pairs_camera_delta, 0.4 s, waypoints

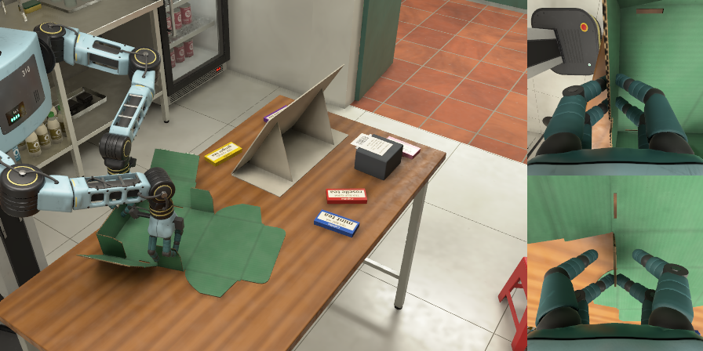R -251 197 1612, 0 79 61, 27 -59 76, 44, tips 19 -30 131, 19 30 131, -19 7 125, -19 -7 125. L -403 96 1779, -3 78 62, 96 20 -20, 0, tips 19 6 130, 19 -6 130, -19 -6 130, -19 6 130. Base. Camera 1984, 0 -79 -61

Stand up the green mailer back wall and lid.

R: position x=-30 y=-14 z=-3 grip=-1 thumb thumb_x=+0 thumb_y=+0 thumb_z=+0 index index_x=+0 index_y=+1 index_z=-1 middle middle_x=+0 middle_y=-15 middle_z=-9 ring ring_x=+0 ring_y=+15 ring_z=-9 | L: position x=+0 y=+4 z=+4 rotation rx=+0.1 ry=-0.1 rz=+0.3 thumb thumb_x=+0 thumb_y=-23 thumb_z=-13 index index_x=+0 index_y=+40 index_z=-37 middle middle_x=+0 middle_y=+39 middle_z=-36 ring ring_x=+0 ring_y=-38 ring_z=-33 | base forward=+0 left=+0 turn_left=+0.0
